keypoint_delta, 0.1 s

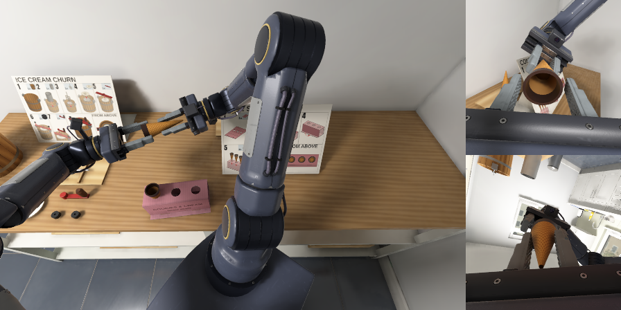R -207 467 436, -93 19 -33, 38 41 -83, 30. L -255 465 412, 90 0 43, 43 -8 -90, 60. Base. Head -55 55. Camera 1594, 0 82 58, 100 0 0

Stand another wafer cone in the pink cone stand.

R499500499501502497498498505 L502500500497500505501499497 B500500500 E501500
